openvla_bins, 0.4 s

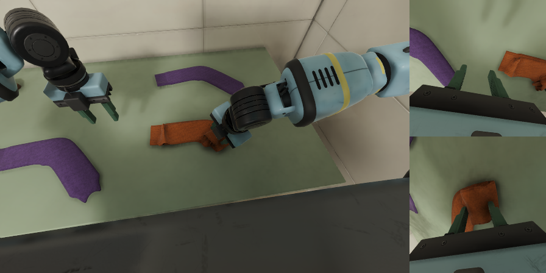R 47 -8 534, -21 22 95, 56 83 -7, 47. L -275 -52 455, 1 53 85, 99 -13 8, 50. Base. Head -8 58. Camera 1282, 0 -53 -85

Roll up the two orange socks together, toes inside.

132 135 129 128 128 128 61 128 128 128 128 128 128 115 128 128 128 128 128
